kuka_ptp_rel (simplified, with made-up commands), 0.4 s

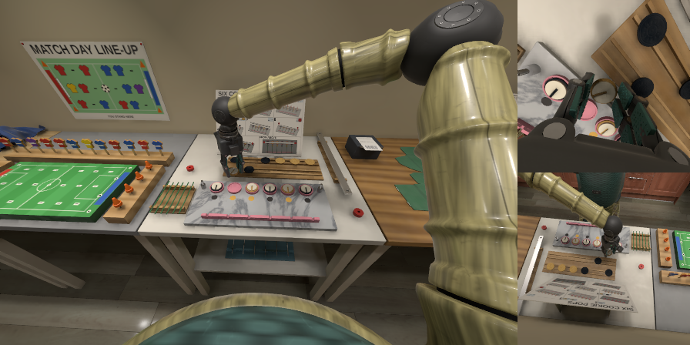R joints 125 11 61 101 -58 -66 45, 660 127 64, 1 0 -100, 49 -87 0, 42. Torso joints 466. Camera 135 3 502, 75 3 -66, 4 -100 0

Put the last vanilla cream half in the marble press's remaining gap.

PTP_REL {A1 -0.02, A2 2.75, A3 3.33, A4 7.87, A5 -3.51, A6 -0.47, A7 -14.61}
GRIP(39.5)
